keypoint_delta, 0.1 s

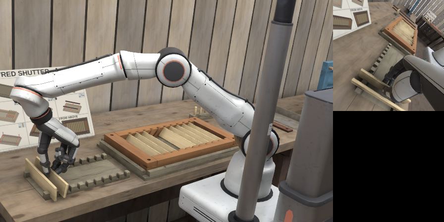R -295 671 1246, -13 99 -11, 76 17 62, 4, tips 22 53 176, 34 78 178, 8 79 178, -14 57 89, -30 57 80. Base. Camera 725, 4 33 94, 99 -11 0

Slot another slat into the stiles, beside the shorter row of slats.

R505479504504501503497499498t501510498i499495498m500496498r500501496l501501497 B500500500
